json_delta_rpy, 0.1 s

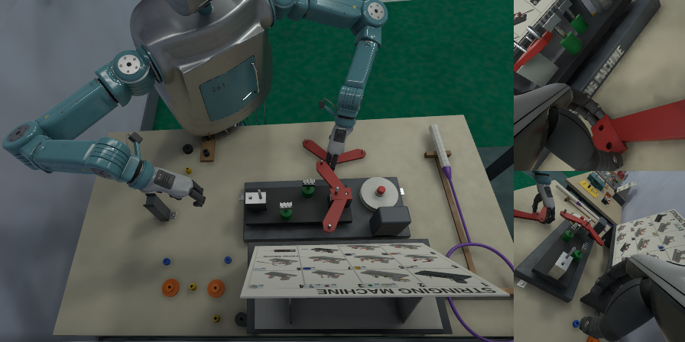R 427 -300 265, 0 0 -100, 73 68 0, 33, tips 15 23 124, 24 71 125, 6 71 125. L 462 180 15, 0 0 -100, -63 77 0, 52, tips 15 -14 124, 24 -81 125, 6 -81 125. Base. Camera 816 -279 972, -43 20 -88, 56 82 -9

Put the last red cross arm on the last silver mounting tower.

{"left": {"position": {"x": -0.3, "y": -0.1, "z": 18.0}, "rotation": {"roll": -0.2, "pitch": -0.1, "yaw": -2.6}, "grip": 0.38, "thumb": {"thumb_x": -0.4, "thumb_y": 1.1, "thumb_z": 0.5}, "middle": {"middle_x": 0.2, "middle_y": -1.0, "middle_z": 0.1}}}
